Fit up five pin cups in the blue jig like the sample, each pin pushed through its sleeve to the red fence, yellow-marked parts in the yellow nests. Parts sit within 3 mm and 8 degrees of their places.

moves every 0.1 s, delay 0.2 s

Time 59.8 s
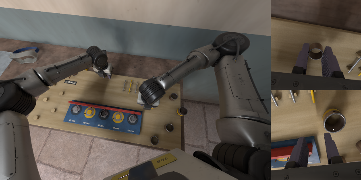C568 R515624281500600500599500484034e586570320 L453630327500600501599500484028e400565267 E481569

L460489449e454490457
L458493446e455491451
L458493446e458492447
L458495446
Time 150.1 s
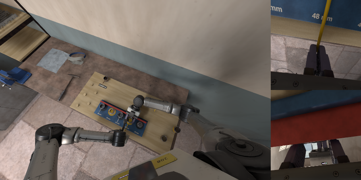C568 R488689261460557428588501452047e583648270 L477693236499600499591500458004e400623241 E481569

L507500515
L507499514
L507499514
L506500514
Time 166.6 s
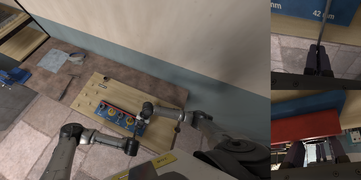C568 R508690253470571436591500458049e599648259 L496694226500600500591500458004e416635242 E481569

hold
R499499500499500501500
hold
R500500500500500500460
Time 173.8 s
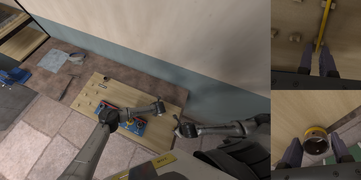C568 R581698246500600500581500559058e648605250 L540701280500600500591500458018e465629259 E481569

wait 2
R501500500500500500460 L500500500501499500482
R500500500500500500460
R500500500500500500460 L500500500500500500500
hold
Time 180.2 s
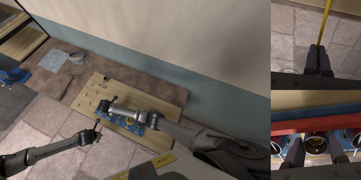C568 R451692281500600500594500465047e530647260 L430693237500600500591500458004e369600210 E481569

R500500500498500501500
R500499499493502503500
R499498498486505506500 L501500502
R499497497478507509500 L504500510
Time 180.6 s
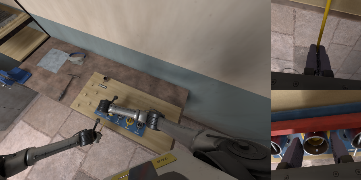C568 R451692281499600498594500465055e530647260 L430693237500600500591500458004e369600210 E481569

R499496497473508512500 L508500518
R499495498471509514500e507502503 L512500525
R498495498472509515500e509502506 L512499526
R498495499473509516500e507502501 L509499522
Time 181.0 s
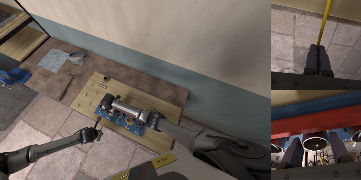C568 R450691280483593467589500455055e532648259 L433693242500600500591500459004e371601216 E481569

R498496499474509516500e503503495 L506500515500501500500
R498497498478508514500 L503500507
R499498499484505511500 L501500502
R499499500492503506500
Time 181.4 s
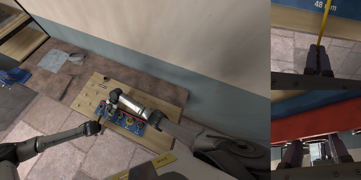C568 R449689279459567439583500444055e534649259 L436693250500600500591500458004e374602222 E481569

hold
hold
R500500500500500500460
R500500500500500500460 L501500500
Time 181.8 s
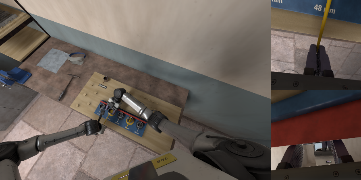C568 R449689279451557434581500441055e534649258 L436693250500600500591500458004e374602222 E481569

R501501500500500500460 L502501501
L503501503
R500500500500500500460 L503500504
R500500500500500500460 L502499504
R500501500500500500490 L501500504
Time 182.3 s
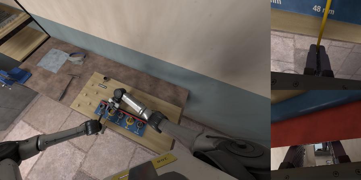C568 R449689279451557434581500441047e534649258 L437693251500600500591500458004e374603223 E481569

R500501500500500500490 L502500504
R500501500500500500490 L502500504
L501500503
L501500503500500500500
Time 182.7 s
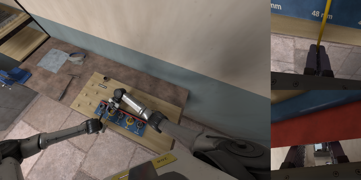C568 R449689279451557434581500441047e534649258 L438693252500600500591500458004e375603224 E481569

hold
hold
hold
hold
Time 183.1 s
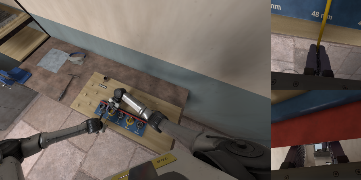C568 R449689279451557434581500441047e534649258 L438693252500600499591500458004e375603224 E481569

L503500506
L504500509
L506500513
L507499514
L507499515
L507499515
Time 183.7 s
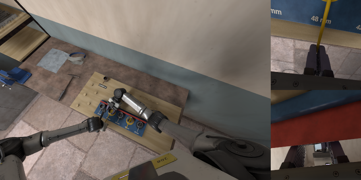C568 R449689279451557434581500441047e534649258 L439694255500600499591500458004e377604227 E481569

L507499515
L507499515
L506499514
L506499512
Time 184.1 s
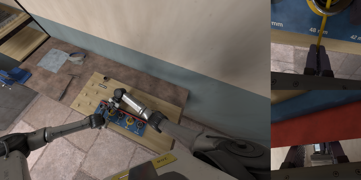C568 R449689279451557434581500441047e534649258 L441693260500600499591500458004e379605231 E481569

L505499511
L504500510
L503499507
hold
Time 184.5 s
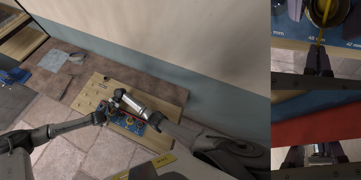C568 R449689279451557434581500441047e534649258 L443693264500600499591500458004e381605233 E481569

L502499504
hold
R500501499500500500510 L502499504501500500536
R500501499500500500507
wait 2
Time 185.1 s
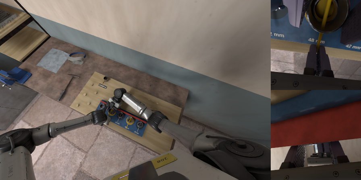C568 R449689279451557434581500441047e534649258 L443693264499600499591500458005e381605234 E481569

hold
hold
hold
hold
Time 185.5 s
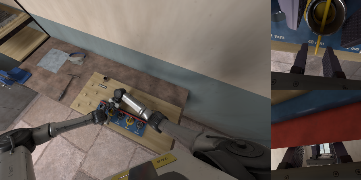C568 R449689279451557434581500441054e534649258 L444693265499600500591500458040e381605234 E481569

R501499502 L500499500
R505494507 L499491498e497493501
R510487514 L497480495499500500500e492486499
R513476520 L494469488e486480492
R513466521 L491464481
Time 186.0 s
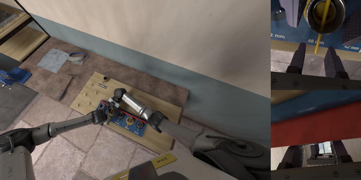C568 R451688281451557434580500441054e535649259 L444691264500600500591500458040e379602234 E481569

R510464517 L490467478
R506467512 L490473478
R503475507 L492481483
R502483505 L495488488
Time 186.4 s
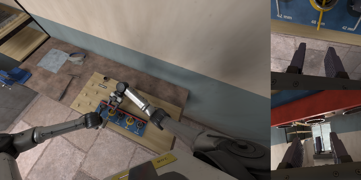C568 R456675288451557434580500440054e538649263 L440677257500600499591500458040e372594226 E481569

R501492502 L498494494
hold
R500500500
hold
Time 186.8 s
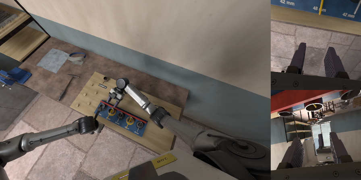C568 R456668290451557434580500441054e538648264 L438672253500600499591500458040e370592223 E481569

hold
hold
hold
hold
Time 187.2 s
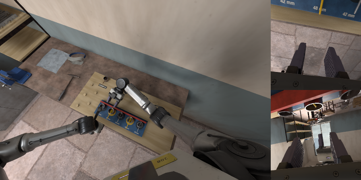C568 R456668290451557434581500441054e538648264 L438672253499600499591500458040e370592223 E481569

hold
hold
hold
hold
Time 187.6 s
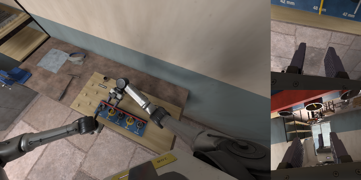C568 R456668290451557434580500441054e538648264 L438672253499600499591500458040e370592223 E481569

done
